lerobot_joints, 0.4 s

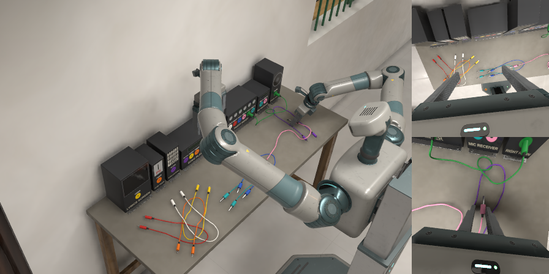R joints 97 70 -109 122 -112 67 -123, 566 -394 20, 34 0 -94, 1 -100 0, 30. L joints 130 30 -110 81 -57 97 -133, 626 199 356, 0 0 -100, 0 -100 0, 128. Torso joints 627. Base. Camera -281 1228 1580, 48 -54 -69, -73 -68 2
{"right_j1.pos": 97.1, "right_j2.pos": 70.2, "right_j3.pos": -108.6, "right_j4.pos": 122.0, "right_j5.pos": -111.8, "right_j6.pos": 66.7, "right_j7.pos": -123.2, "right_grip.pos": 24, "left_j1.pos": 129.5, "left_j2.pos": 29.8, "left_j3.pos": -110.1, "left_j4.pos": 81.1, "left_j5.pos": -57.0, "left_j6.pos": 96.6, "left_j7.pos": -132.8, "left_grip.pos": 100, "t1.pos": 627.4, "forward.pos": 0.0, "left.pos": 0.0, "turn_left.pos": 0.0}

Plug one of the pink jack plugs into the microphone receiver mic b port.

{"right_j1.pos": 97.9, "right_j2.pos": 70.7, "right_j3.pos": -108.1, "right_j4.pos": 122.7, "right_j5.pos": -110.8, "right_j6.pos": 67.7, "right_j7.pos": -123.5, "right_grip.pos": 24, "left_j1.pos": 129.6, "left_j2.pos": 29.8, "left_j3.pos": -110.1, "left_j4.pos": 81.2, "left_j5.pos": -57.0, "left_j6.pos": 96.6, "left_j7.pos": -132.7, "left_grip.pos": 100, "t1.pos": 627.3, "forward.pos": -0.1, "left.pos": 0.1, "turn_left.pos": 0.0}
